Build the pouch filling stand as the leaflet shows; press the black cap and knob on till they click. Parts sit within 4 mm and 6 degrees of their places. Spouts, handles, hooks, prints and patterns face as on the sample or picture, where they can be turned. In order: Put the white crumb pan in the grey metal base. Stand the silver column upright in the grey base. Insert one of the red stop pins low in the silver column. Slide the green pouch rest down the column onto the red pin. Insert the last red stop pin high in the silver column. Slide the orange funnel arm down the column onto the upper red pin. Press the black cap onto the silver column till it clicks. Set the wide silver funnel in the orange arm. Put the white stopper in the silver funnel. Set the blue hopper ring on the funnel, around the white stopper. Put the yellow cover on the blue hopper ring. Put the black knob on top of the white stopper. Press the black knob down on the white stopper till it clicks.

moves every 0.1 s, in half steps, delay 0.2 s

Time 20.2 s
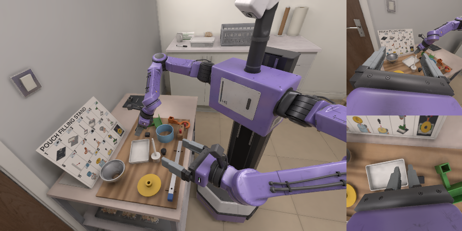C537 R441660416450587496492500600022e475593499 L494602336420507560560514578094e619574305

hold
hold
hold
hold
hold
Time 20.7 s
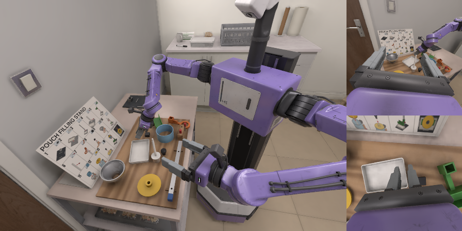C537 R441662416450587496491500600022e475593499 L495602336420507560560514578094e619574305

R504520500e498512496
R506540499e495518490
R504552500e495520490
R500544498500498502500e495516488
R500528500
hold
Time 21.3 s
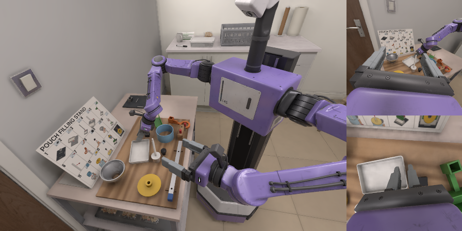C537 R442669416450587496492500600022e474596498 L495602336420507560560514578094e619574305

hold
R500500500500500500478
hold
hold
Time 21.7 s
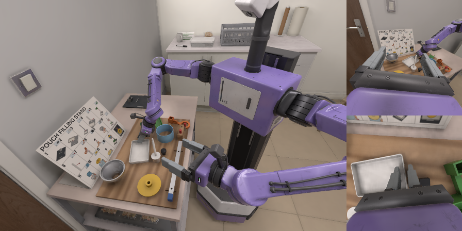C537 R442672416450586496491500600022e474597497 L495602336420507560560514578094e619574305

hold
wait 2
R500474504
R497448512498502500500
R489428541494506501500
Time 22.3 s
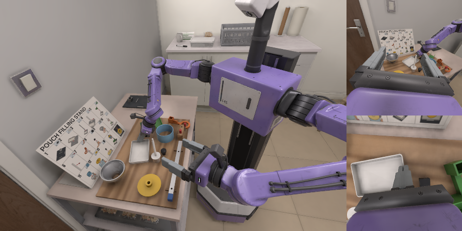C537 R442671416450586496491500600002e474596498 L494602336420507560560514578094e619574305

R482432576490508501500
R477446606486510501500
R474460621486510501500
R476474624490512501500
